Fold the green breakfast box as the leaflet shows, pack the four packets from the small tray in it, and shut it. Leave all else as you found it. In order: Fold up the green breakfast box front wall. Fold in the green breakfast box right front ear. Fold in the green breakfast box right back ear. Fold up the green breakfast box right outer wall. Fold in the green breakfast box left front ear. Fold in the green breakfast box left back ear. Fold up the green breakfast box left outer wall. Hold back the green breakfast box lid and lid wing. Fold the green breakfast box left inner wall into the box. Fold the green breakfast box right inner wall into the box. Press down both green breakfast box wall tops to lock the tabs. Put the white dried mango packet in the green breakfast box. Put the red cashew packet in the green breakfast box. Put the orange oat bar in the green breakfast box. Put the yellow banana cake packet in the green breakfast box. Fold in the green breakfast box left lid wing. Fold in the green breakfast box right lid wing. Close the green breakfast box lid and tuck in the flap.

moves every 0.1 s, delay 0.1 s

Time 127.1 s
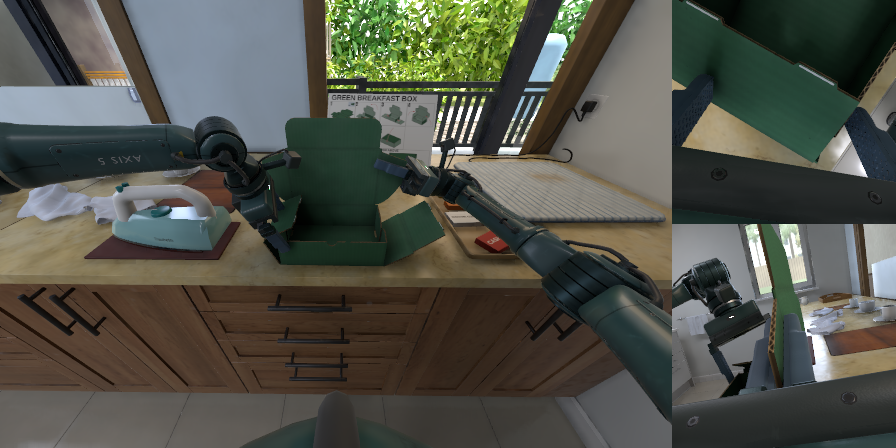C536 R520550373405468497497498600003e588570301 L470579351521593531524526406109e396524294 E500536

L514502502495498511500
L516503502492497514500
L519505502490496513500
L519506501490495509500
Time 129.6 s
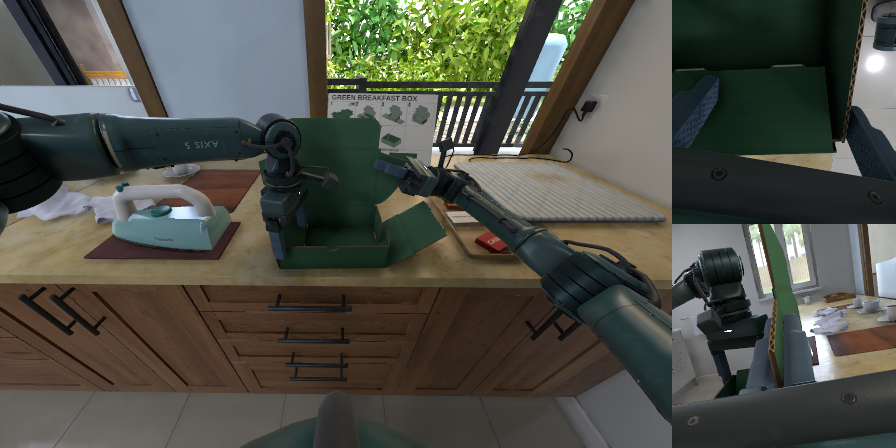C536 R519549372406467495495498600002e588569301 L473583344500600501463501407097e410525302 E500536

L485502505499539501485
L489502511498540501500
L492502516498541501480
L496502519499540501500
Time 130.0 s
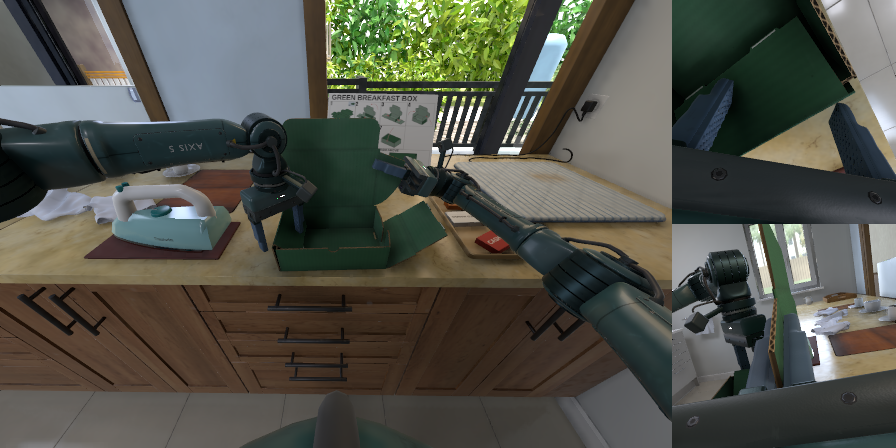C536 R519549372406467495495499600002e588569301 L469583347500600501418500443074e409529303 E500536

L499503520501538501481
L502506522508534502500e505503503
R502504501499500499540 L504510523515528502487e499501500
R502504501499500499540 L504514520519516502500
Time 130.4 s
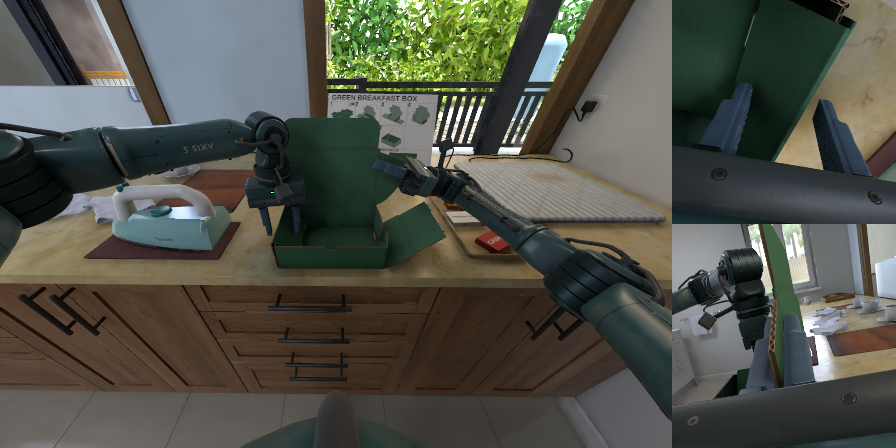C536 R519549372406468496496499600002e589569301 L469585356500600508400500493046e411530304 E500536

R501504501499499499540 L503517517520505501494
R500501501500499499534 L502516513517501500500
R504500500 L500512511513500500484
R526501502500502500500 L498507507507500500500
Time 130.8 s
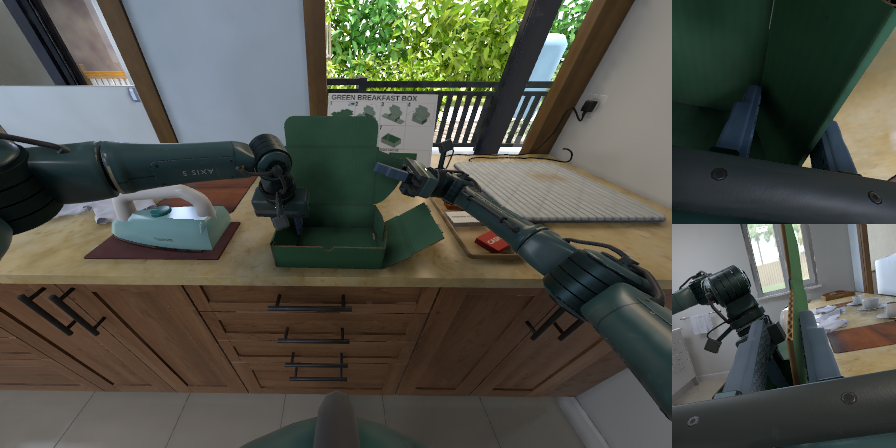C536 R519550372405469496496499600035e589569301 L470591362500594534400499503033e408532303 E500536

R550504503501505498461 L498504502502500500490
R557509502508508489500 L497503501500499501490
R550512500517510480500 L497503501500499501490
R538513499522510473500 L497503500500500501491
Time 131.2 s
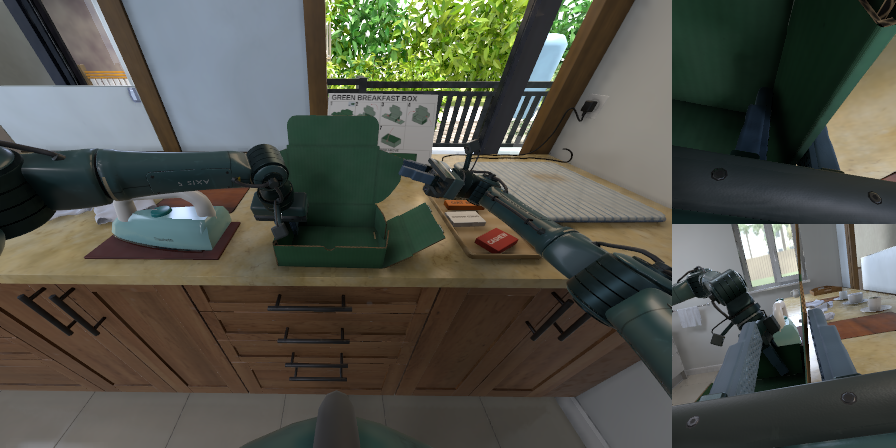C536 R538553373402479502504491599030e599565295 L469592364501593538400500503016e406533303 E500536

R528515498525510469500 L498502500500500501492
R520515498526510467500 L499502500500500501494
R517514498526510467500 L500502500499499501495
R516515497526509467500
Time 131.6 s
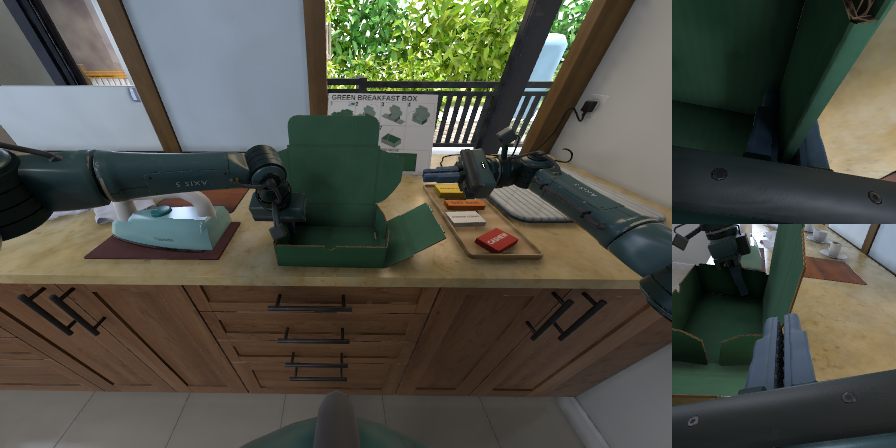C536 R550559372404521518506452587000e612557286 L469592364501592538400500503009e406533302 E500536

R516516496526507467500
R515517494527504468500e521486474 L500501500500500501500
R514519492527499469500e517489477
R512522488525488472500e511496483
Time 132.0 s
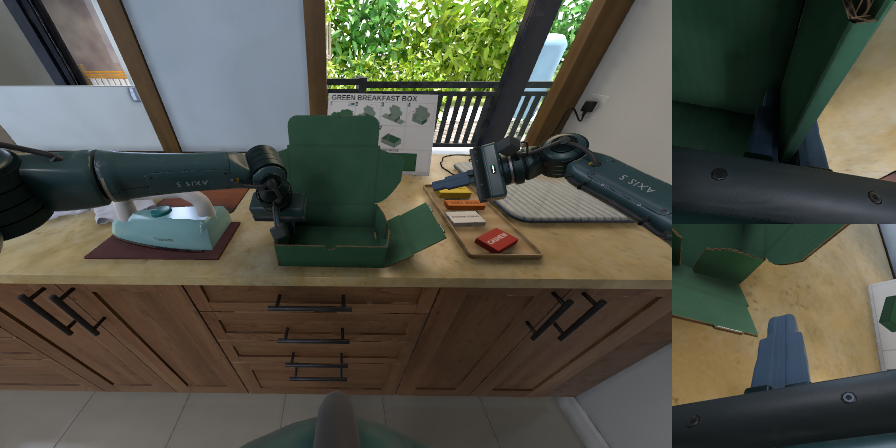C536 R557566370425551541482423561000e621551275 L469592364501592538400500503008e406533302 E500536

R510524484521477477500
R506524481512468484500 L500501500
R500524479504462489500
R491526476500463491500
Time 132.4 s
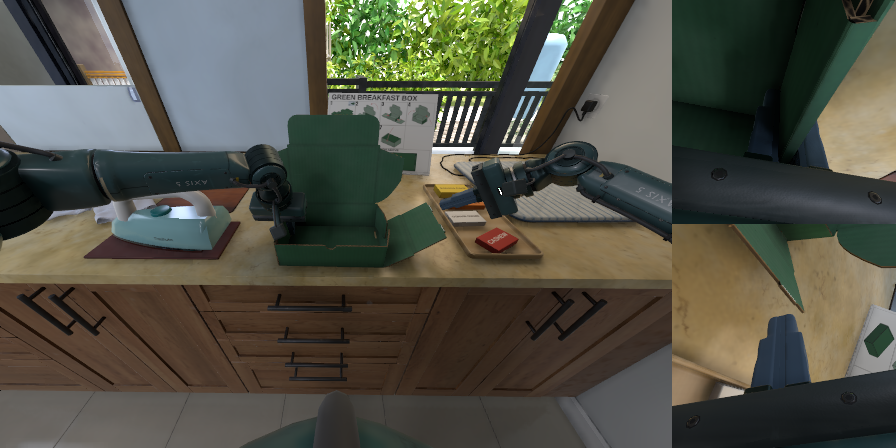C536 R560576363428563530442422525000e620553276 L469592364501592538400500502008e406533302 E500536

R486527475499469492500
R490518484499481494500
hold
R500500499
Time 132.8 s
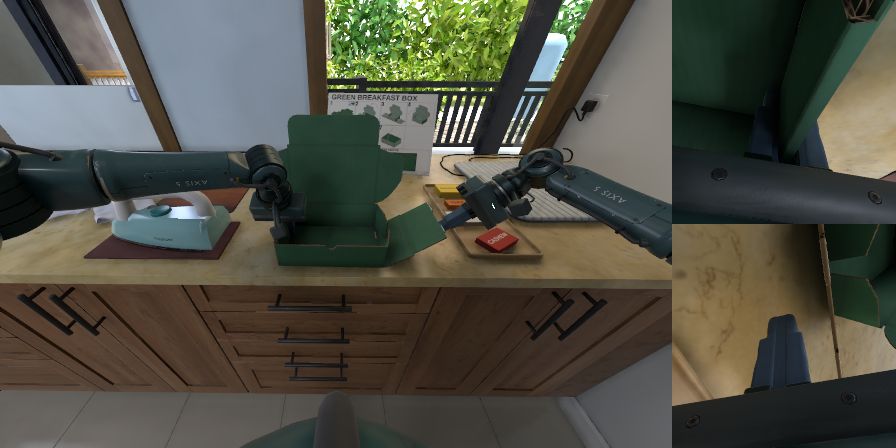C536 R556585355429570502430429501000e616555282 L469592364501592538400500503008e406533302 E500536

hold
hold
R480479499500501495500
R461460497500501490510e489474516
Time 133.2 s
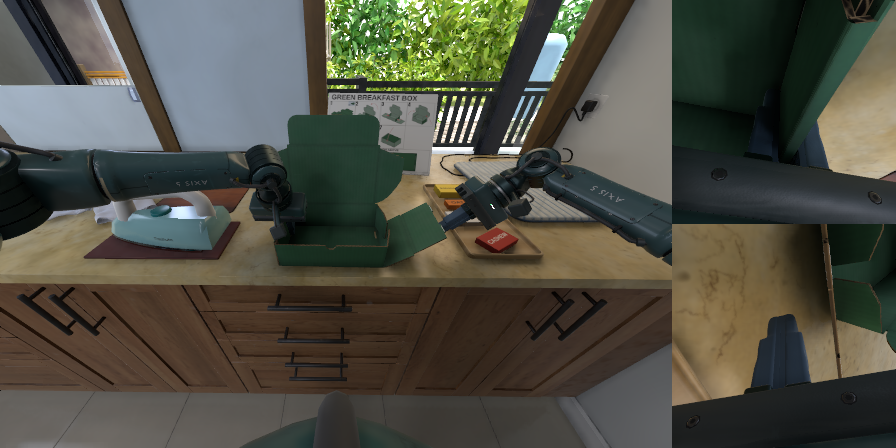C536 R556584355430571502429430502000e616553282 L469592364501592538400500503008e406533302 E500536

R458461497500500485500
R466476499499500483525
R470487501499500482500
R471493501499500482524
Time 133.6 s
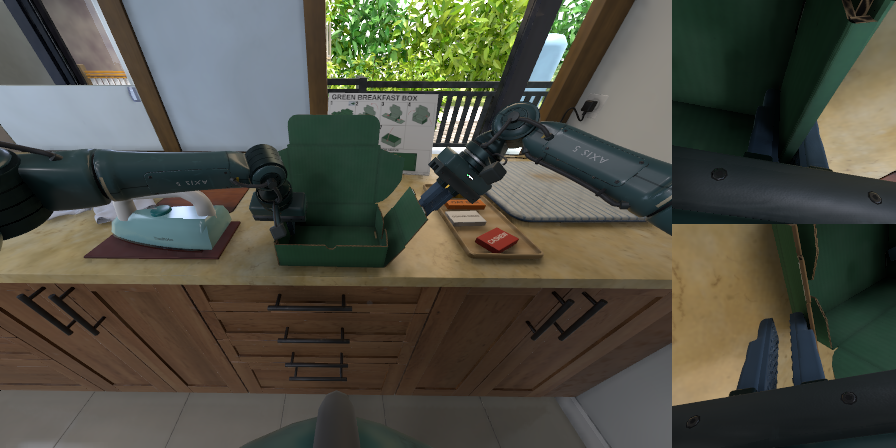C536 R539570354448585502415447503021e606541292 L469592364501592538400500503008e406533302 E500536

R474498501499500481500
R477501501499500480521
R480505501499500480500
R483508501501500481519
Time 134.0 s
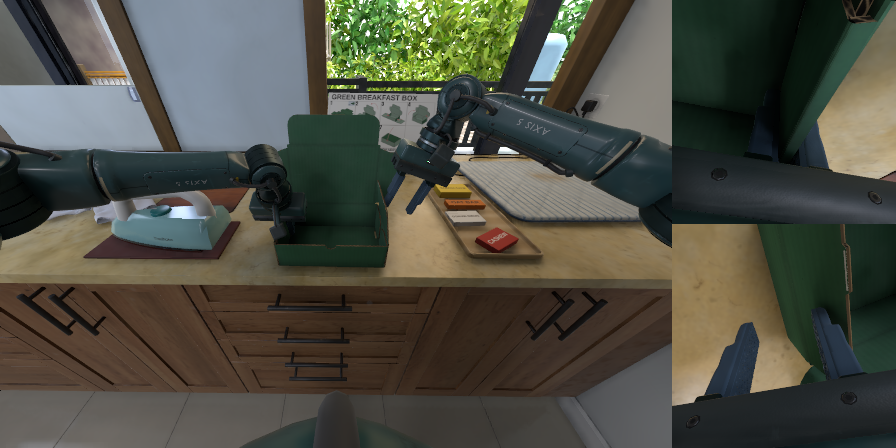C536 R528569354475597501403475504053e591533301 L469592364501592538400500503008e406533302 E500536

R486511503506500483500
R489513505510500485503
R492518506513500490500
R495522507514500496489
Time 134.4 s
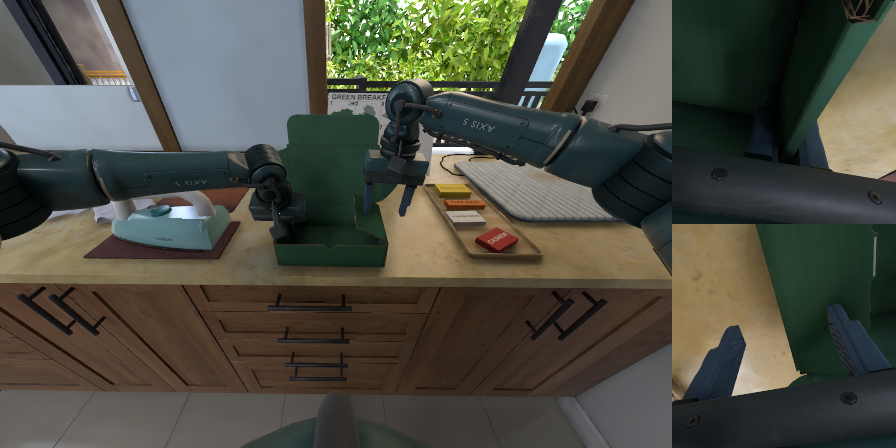C536 R523574355499599511400499503065e584530304 L469592364501592538400500502008e406533302 E500536

R497524508513500500500
R499524507511501500500
R499516504507500500500
hold
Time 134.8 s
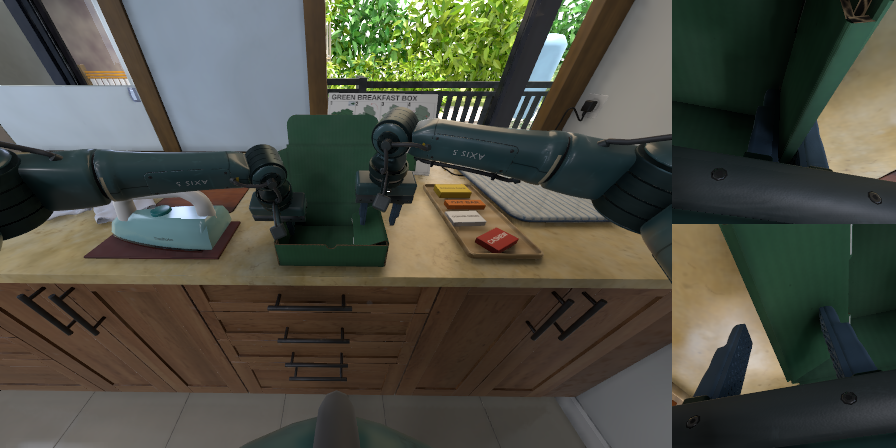C536 R521583358501596529400500503056e586533304 L469592364501592538400500502008e406533302 E500536

hold
hold
R502512503502500500488 L498501500499500501524
R503522505505500500480 L495501500
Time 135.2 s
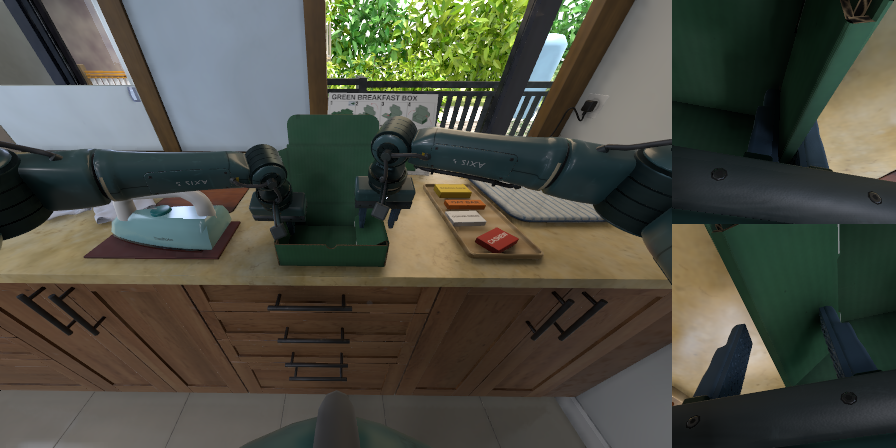C536 R521583358501595530400500503056e587534304 L469592364501592538400500502008e406533302 E500536

R503525505506500500500 L492501500499501501500
R504520504505500500485 L492501499500501500500
R508512503 L495501499
R512504501
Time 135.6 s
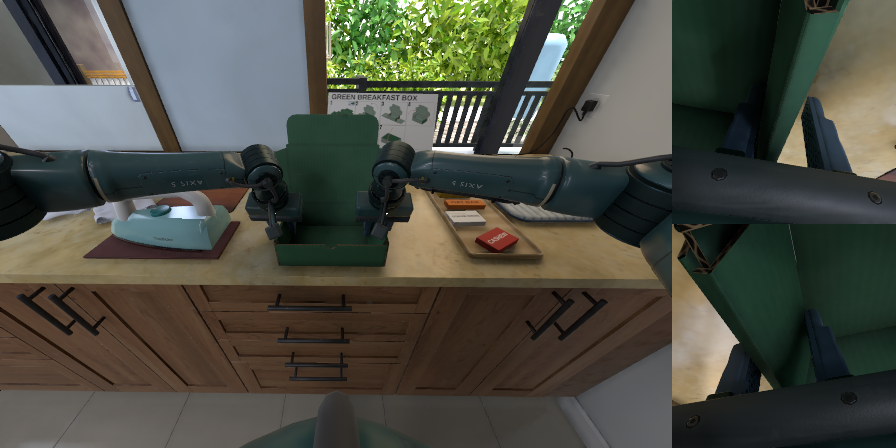C536 R523592360500593537400499503032e589538303 L466592363501592538400500503033e404533301 E500536

R513500500e509496495 L498500500
R513499499 L497499500
R508498499 L497499501
R505499500
